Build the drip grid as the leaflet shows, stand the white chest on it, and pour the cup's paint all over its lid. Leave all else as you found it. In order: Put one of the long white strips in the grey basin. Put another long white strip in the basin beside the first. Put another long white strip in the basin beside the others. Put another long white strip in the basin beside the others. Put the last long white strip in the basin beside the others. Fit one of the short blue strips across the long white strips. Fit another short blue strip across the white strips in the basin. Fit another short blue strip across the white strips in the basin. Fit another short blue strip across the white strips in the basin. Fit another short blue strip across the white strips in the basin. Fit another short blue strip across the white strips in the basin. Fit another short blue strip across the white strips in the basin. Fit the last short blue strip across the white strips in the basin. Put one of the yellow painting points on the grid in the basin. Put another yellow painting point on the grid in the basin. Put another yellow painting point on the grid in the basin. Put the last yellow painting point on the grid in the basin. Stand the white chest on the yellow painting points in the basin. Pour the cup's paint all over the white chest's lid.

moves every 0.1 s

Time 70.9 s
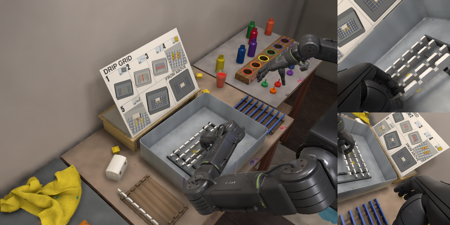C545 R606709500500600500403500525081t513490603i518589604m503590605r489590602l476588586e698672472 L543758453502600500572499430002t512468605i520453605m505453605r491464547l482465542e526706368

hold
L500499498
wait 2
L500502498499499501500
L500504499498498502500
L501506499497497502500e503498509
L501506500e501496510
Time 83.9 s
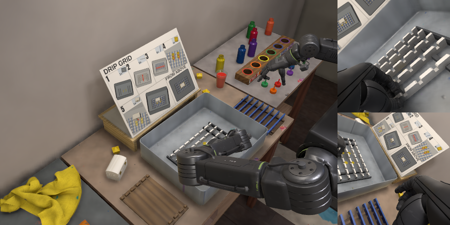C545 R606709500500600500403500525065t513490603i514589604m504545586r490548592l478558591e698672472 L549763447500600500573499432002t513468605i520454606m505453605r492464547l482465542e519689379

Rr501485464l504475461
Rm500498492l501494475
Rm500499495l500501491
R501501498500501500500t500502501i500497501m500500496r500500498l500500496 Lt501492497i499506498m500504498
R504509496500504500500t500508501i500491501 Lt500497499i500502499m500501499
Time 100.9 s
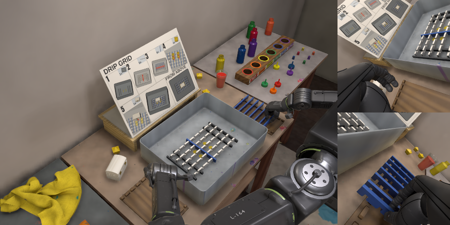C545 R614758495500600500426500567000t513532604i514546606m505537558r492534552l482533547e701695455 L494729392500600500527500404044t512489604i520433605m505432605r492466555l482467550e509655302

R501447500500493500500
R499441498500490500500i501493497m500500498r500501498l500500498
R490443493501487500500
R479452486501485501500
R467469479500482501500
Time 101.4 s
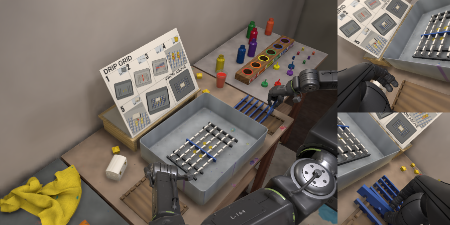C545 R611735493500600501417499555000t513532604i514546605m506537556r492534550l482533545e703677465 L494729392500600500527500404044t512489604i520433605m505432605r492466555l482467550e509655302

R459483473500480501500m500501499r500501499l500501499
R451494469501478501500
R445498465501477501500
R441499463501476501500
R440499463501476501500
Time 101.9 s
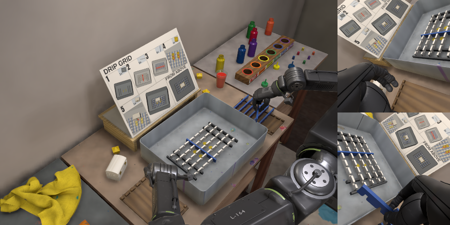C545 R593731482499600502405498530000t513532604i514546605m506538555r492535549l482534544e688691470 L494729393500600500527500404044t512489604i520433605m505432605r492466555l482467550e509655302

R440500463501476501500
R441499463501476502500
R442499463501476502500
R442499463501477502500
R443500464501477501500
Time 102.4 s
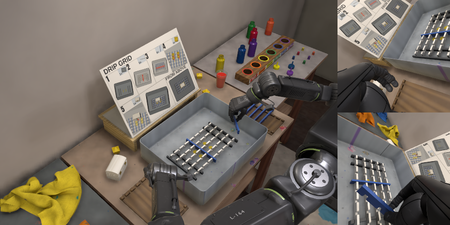C545 R565732466497600503400497491000t513532604i514546605m506538555r492535549l482534544e662705472 L494729392500600500527500404044t512489604i520433605m505432605r492466555l482467550e509655302

R445502465501477501500
R451506469501477501500
R457513473501478502500
R462526477501478502500
R465538480501478502500
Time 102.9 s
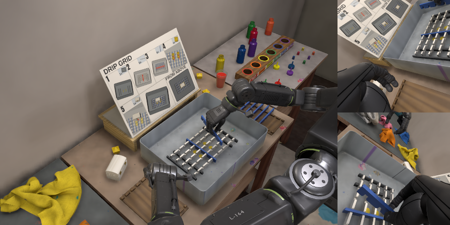C545 R543736453495600503409497458000t513532604i514546605m506538555r492535549l482534544e638707469 L493729392500600500527500404044t512489604i520433605m505432605r492466555l482467550e509655302

R471546483501478501500
R476548487501480501500
R483542490500483501500
R488532493500488501500
R494519497500493501500
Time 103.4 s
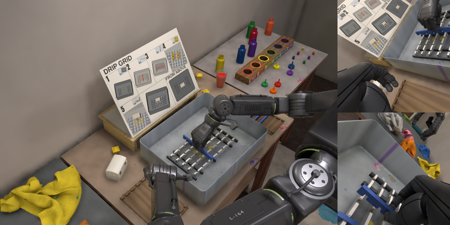C545 R532754447493600502425497434000t513532604i514546605m506538555r492535549l482534544e625709463 L493729392500600500527500404044t512489604i520433605m505432605r492466555l482467550e509655302

hold
hold
R502500500
hold
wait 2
R502502499500499500500
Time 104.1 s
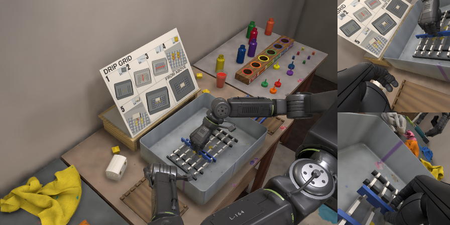C545 R532756447493600502426496432000t513532604i514546605m506538555r492535549l482534544e624709462 L493729392500600500527500404044t512489604i520433605m505432605r492466555l482467550e509655302

R503505499500497500500
R503507499
R502508499
R501507499500499500500
R501508500
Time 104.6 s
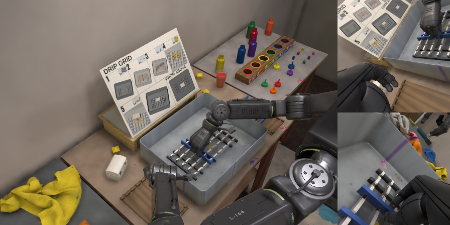C545 R532759447493600502429496430000t513532604i514546605m506538555r492535549l482534544e624710461 L493729392500600500527500404044t512489604i520433605m505432605r492466555l482467550e509655302

R501507501
R502508500
hold
hold
R501500500
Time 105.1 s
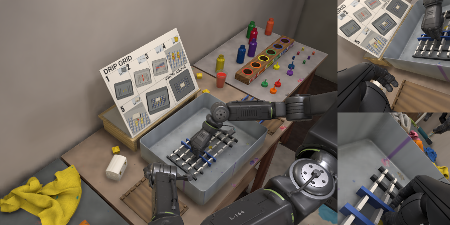C545 R532762447493600502429497430000t513532604i514546605m506538555r492535549l482534544e623710461 L493729392500600500527500404044t512489604i520433605m505432605r492466555l482467550e509655302

hold
hold
R501502501499500498500t501509496i501492497
R500504501497501496500t502516493i503485494
R500506501496501495500t503523489i504478489r500500499
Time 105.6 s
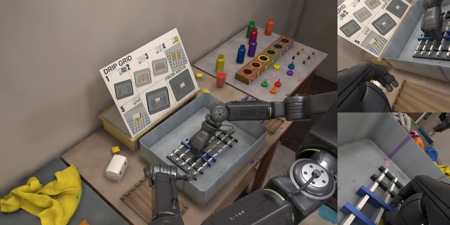C545 R532763447496600500428497430000t513533604i516546605m506538555r492535549l482534544e622710460 L494729392500600500527500404044t512489604i520433605m505432605r492466555l482467550e509655302

R500507500496501495500m500500499r500501499l500501499
R501506500497500496500m500500498
Rr500501499
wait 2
Rt502517493i502483492
R501501500t501506498i501494498
Rt500499500i500501500
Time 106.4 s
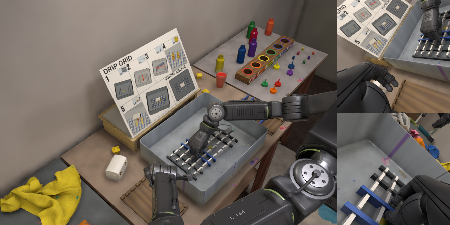C545 R532764447500600497428498431000t513532604i515546605m506538553r492536548l481535543e620709460 L494729392500600500527500404044t512489604i520433605m505432605r492466555l482467550e509655302

R501500499t500499500i499501500
R501499499t500498500i499502500
R501497499t500498500i500502500
R502489500t500497500i500504500
R502480500500501500500t500497500i500503500
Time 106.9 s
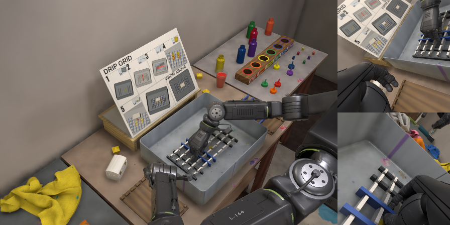C545 R532762447500600497428498431002t513528604i515549605m506538553r492536548l481535543e620709460 L493729392500600500527500404044t512489604i520433605m505432605r492466555l482467550e509655302

R506469503500504500500t500498500i499503500m500500502r500499501l500500501
R511462506500508500500m500499505r500500503
R519454512500514500500t500499500m500500505r500498505l500499503
R526449517500518500500i499501500m500500502r500499503l501498505
R534450523500521500500m500499503r500497504
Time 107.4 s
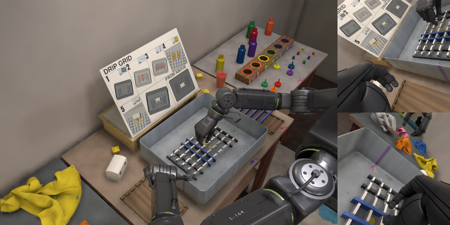C545 R538744451499600498417498444005t513527604i513552605m506537557r492535552l482534547e628707467 L493729392500600500527500404044t512489604i520433605m505432605r492466555l482467550e509655302

R540457527500521500500m500499503r500499503
R543471529500522499500m500500504
R545483530500522499500m500500502l500500501
R549493533500523499500m500500502r500500501
R554497537500524499500
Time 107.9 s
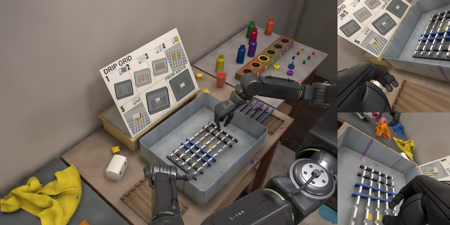C545 R557734464499600498403499474005t513526604i513552605m506536562r492533555l482533549e649704473 L493729392500600500527500404044t512489604i520433605m505432605r492466555l482467550e509655302

R558499540500524499500
R559500541500524499500
R558500540500523500500
R558500540500523499500
R558500540501523499500
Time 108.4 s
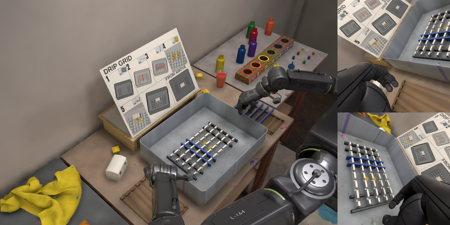C545 R581734481499600498400499509005t513526604i513552605m506536562r492533555l482533550e677696474 L494729392500600500527500404044t512489604i520433605m505432605r492466555l482467550e509655302

R557500539501523499500
R551502535501523499500
R544507530500524499500
R538520526500524499500
R534533523501523499500e516500487
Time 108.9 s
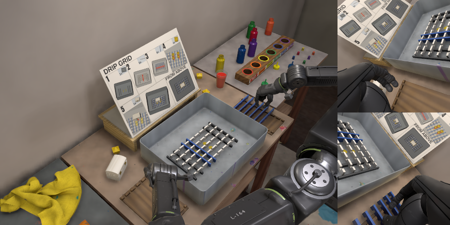C545 R602738495500600499410500543005t513526604i513552605m506536562r492533555l482533550e694681471 L494729392500600500527500404044t512489604i520433605m505432605r492466555l482467550e509655302

R528543517501522499500e509518482
R521547511501521499500e503532479
R514541506501518500500
R509532503501514500500
R505519501501509500500
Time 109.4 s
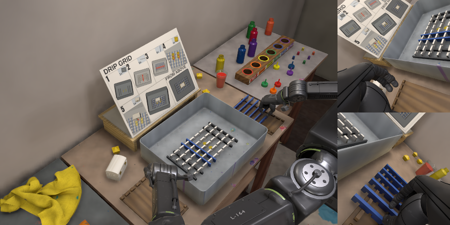C545 R609754499500600500424500564005t513526604i513552605m506536562r492533555l482533550e697690464 L494729392500600500527500404044t512489604i520433605m505432605r492466555l482467550e509655302

hold
hold
hold
hold
R500507500
R499514500
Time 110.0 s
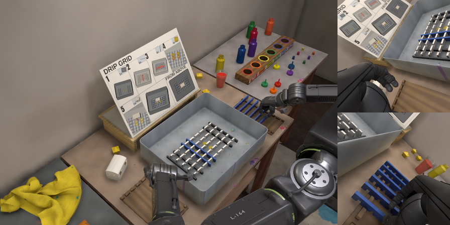C545 R609757500500600500426500567005t513526604i513552605m506536562r492533555l482533550e696693462 L494729392500600500527500404044t512489604i520433605m505432605r492466555l482467550e509655302

R499519500
R500518499
R500511499
R501505499
hold
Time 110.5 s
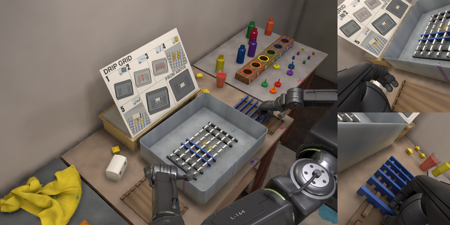C545 R609763500500600500426500567005t513526604i513552605m506536562r492533555l482533550e694697460 L494729392500600500527500404044t512489604i520433605m505432605r492466555l482467550e509655302

Rt500502500i500497500
Rt500504500i500495500
hold
Rt500504500i501494500
Rt500503501i501494500
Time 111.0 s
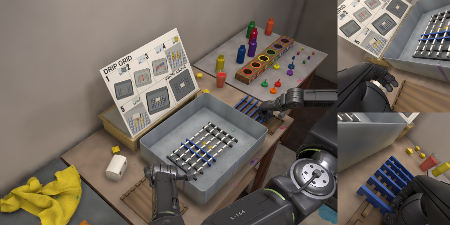C545 R609763500500600500426500567000t513530604i513547606m506536562r492533555l482533550e694697460 L494729392500600500527500404044t512489604i520433605m505432605r492466555l482467550e509655302

Rt500503500i501494499
Rt500502499i500496498
Rt501507497i501493497m500500498r500501498l500500499
R501499499m500500497r500500497l500500498
R501490500t501508498i501493498
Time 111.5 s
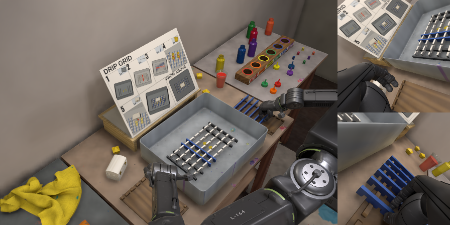C545 R609763500500600500426500567000t513531604i514545605m506536560r492534553l482533548e694697460 L494729392500600500527500404044t512489604i520433605m505432605r492466555l482467550e509655302

R501480500500499500500m500500497r500500498l501500498
R501467500500498500500m500500497r500500498l501501498
R500457499500495500500r500500498
R500445499500492500500
R498438498500489500500m500501498r500501498l500500498
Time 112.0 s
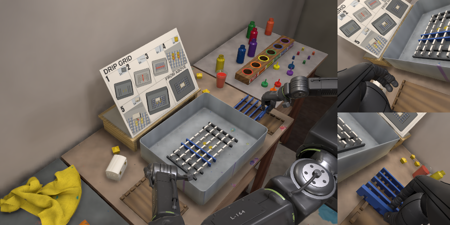C545 R609746500500600500422500563000t513531604i514545606m506536557r492534551l482534546e698687465 L494729392500600500527500404044t512489604i520433605m505432605r492466555l482467550e509655302

R490442491500487500500
R479454483501484500500
R465472473501481501500
R455486466501479501500
R447495460501478501500
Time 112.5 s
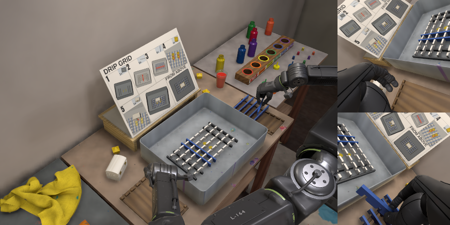C545 R596732491499600502409499541000t513531604i514545606m506537555r492535549l482534544e694682471 L494729392500600500527500404044t512489604i520433605m505432605r492466555l482467550e509655302

R444498458501477501500
R443499457501477501500
R443499457501477501500
R443500457501477501500
R443500457501477501500
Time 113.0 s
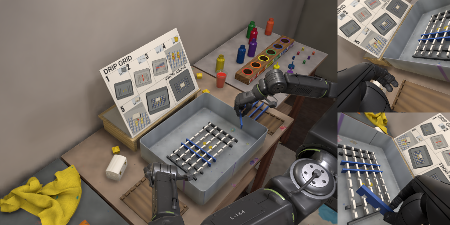C545 R571732473498600503400498508000t513531604i514545606m506537555r492535549l482534544e672700472 L494729392500600500527500404044t512489604i520433605m505432605r492466555l482467550e509655302

R444500457501477501500
R444499458500478501500
R445500458500478501500
R446501459501478501500
R451505462501478502500
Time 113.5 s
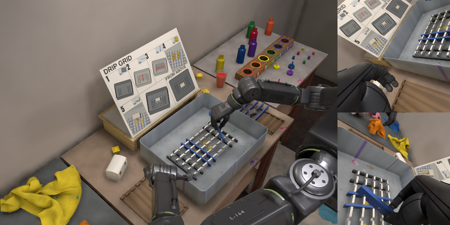C545 R547732455497600504403498474000t513531604i514545606m506537555r492535549l482534544e644707471 L493729392500600500527500404044t512489604i520433605m505432605r492466555l482467550e509655302

R456511467501477502500
R462524472500477502500
R466537476500477501500
R471547480501478501500
R477549484501479501500
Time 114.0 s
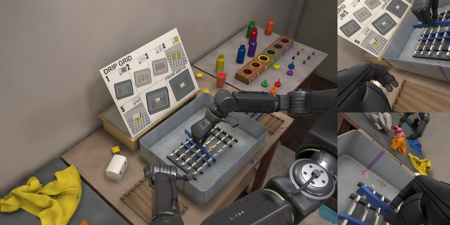C545 R530745444495600503418498443000t513531604i514545606m506537555r492535549l482534544e625707465 L493729392500600500527500404044t512489604i520433605m505432605r492466555l482467550e509655302

R484543489501483501500
R489534493500487501500
R495520496500493501500
hold
R501502500500499501500
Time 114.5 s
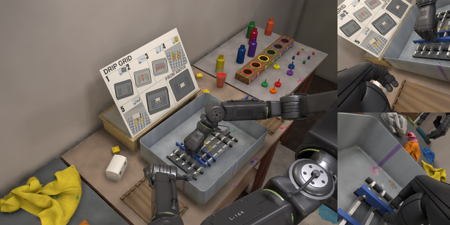C545 R526756441493600503428497431000t513531604i514545606m506537555r492535549l482534544e618708460 L493729392500600500527500404044t512489604i520433605m505432605r492466555l482467550e509655302

hold
hold
hold
R502502500499500500500
R502504500498500500500
R502506499
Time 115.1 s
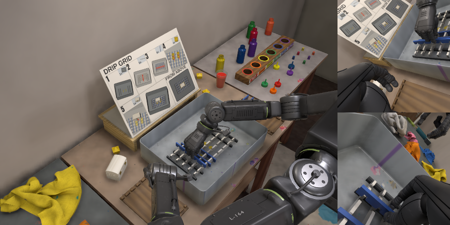C545 R526757441493600502428496431000t513531604i514545606m506537555r492535549l482534544e618708460 L493729392500600500527500404044t512489604i520433605m505432605r492466555l482467550e509655302

R502507499498500501500
R502507500
R502508500
R501507500
R501508500
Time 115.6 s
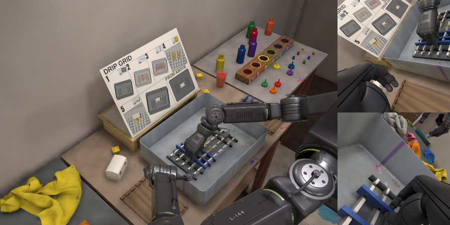C545 R526760441492600500428494431000t513531604i514545606m506537555r492535549l482534544e618709458 L494729392500600500527500404044t512489604i520433605m505432605r492466555l482467550e509655302

hold
hold
hold
hold
R502503500499499501500t502513495i502487495r499501500
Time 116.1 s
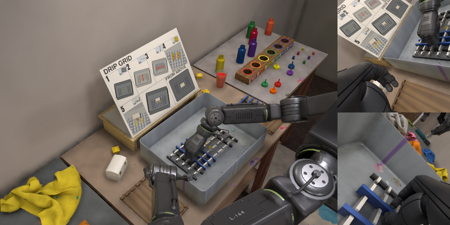C545 R526761441492600500428494431000t513531604i514545606m506537555r492535549l482534544e618710458 L494729392500600500527500404044t512489604i520433605m505432605r492466555l482467550e509655302

R502505501497499503500t503520491i504480491
R503508501496498504500t504523489i505477488m500500499r499501499l500501499
R503508501495499504500i505476488m500500498r500501498
R502505500497499503500t503522490
hold
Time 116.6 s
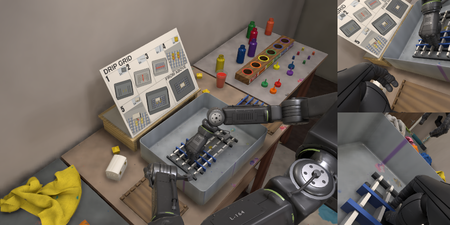C545 R526763441488599495430487430000t513533604i514545606m506537554r492536548l482535543e619711457 L494729392500600500527500404044t512489604i520433605m505432605r492466555l482467550e509655302

Rl500500499
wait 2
Rt501512496i502488495
Rt500501500i500500501l500500501
R502500499t500499500i500501500
Rt500499500i500502500
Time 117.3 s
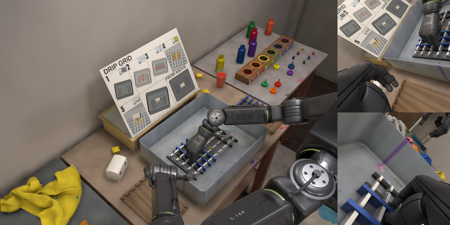C545 R526763441487599495430487430000t512531604i514545606m506537553r492536547l481535543e619711457 L494729392500600500527500404044t512489604i520433605m505432605r492466555l482467550e509655302

R501499499t501499499i500503499
R501497500t500498499i499504499
R501490500t501495499i499511499m500499503r500498502l501499502
R502481500t500495500i499511499m500500502r500497503l500499503
R505472502499503500500t500497501i499508500m500499506r500499505l501498504
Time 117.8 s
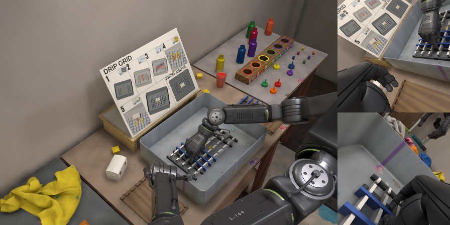C545 R526761441488599495430487430006t513526604i513553605m506537555r492534549l482534545e620711458 L493729392500600500527500404044t512489604i520433605m505432605r492466555l482467550e509655302

R509465506499507500500t500500501i500501501m500500504r500500504l500500503
R516457512499512499500i500498501r500500503l500500502
R523450517499517498500m500500502
R530450523499520498500i500498500r500500502l500500501
R536456528499520498500m499500502r500500502
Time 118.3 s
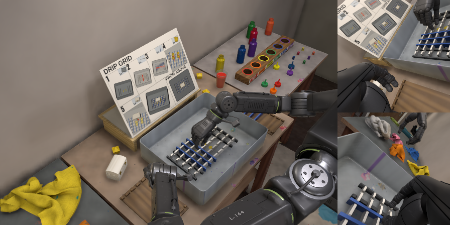C545 R533743446488599496418488444007t513525605i513553606m506536560r492534553l481534548e630709466 L493729392500600500527500404044t512489604i520433605m505432605r492466555l482467550e509655302

R539468531499521498500
R540481532499522498500m500500502l501500501
R544491535499522497500r500500501l501499501
R548497539499521497500
R552499542499521498500
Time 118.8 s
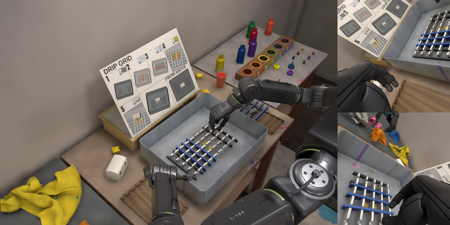C545 R551734461490600498404490473006t513525605i513553606m506536562r492534555l482533550e650706472 L493729392500600500527500404044t512489604i520433605m505432605r492466555l482467550e509655302

R553500544500521498500
R553500543500521498500
R552500543499521497500
R552500543499521497500
R552500543499521497500
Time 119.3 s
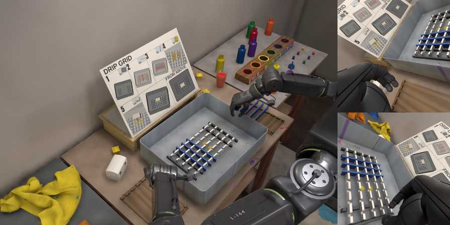C545 R573734479493600499400493504006t513525605i513553606m506536562r492534556l482533550e673699473 L494729392500600500527500404044t512489604i520433605m505432605r492466555l482467550e509655302

R552500543500521498500
R551500542500521498500
R547504538500521498500
R540510533500522497500
R534523527500522497500
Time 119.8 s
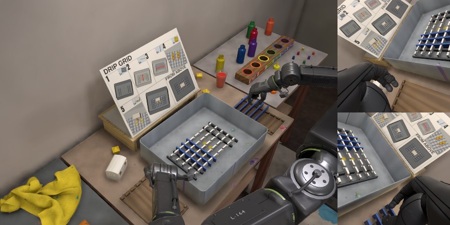C545 R592735495495600500405495532006t513525605i513553606m506536562r492534556l482533550e690686472 L494729392500600500527500404044t512489604i520433605m505432605r492466555l482467550e509655302

R528535522499522497500
R522543516500522498500
R516544511500521498500
R511538507500517498500
R507529504500513498500
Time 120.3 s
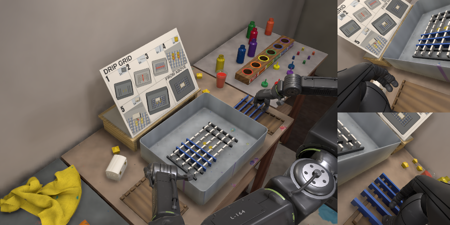C545 R603752504499600500422499562006t513525605i513553606m506536562r492534556l482533550e692693466 L494729392500600500527500404044t512489604i520433605m505432605r492466555l482467550e509655302

R504518501
hold
hold
hold
hold
R500507500
